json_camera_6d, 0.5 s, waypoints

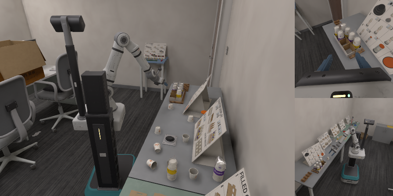R 146 -132 1696, 54 31 79, 74 28 -61, 74. Base. Camera 1606, -1 -90 -43
{"arm": {"position": [0.146, -0.132, 1.696], "rotation": [0.407, -0.910, 0.079, 0.740, 0.278, -0.612], "gripper": 0.074}, "base": [0.000, 0.000, 0.000]}

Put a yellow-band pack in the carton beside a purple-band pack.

{"arm": {"position": [0.146, -0.131, 1.699], "rotation": [0.408, -0.909, 0.081, 0.740, 0.277, -0.613], "gripper": 0.074}, "base": [-0.088, 0.003, -0.238]}
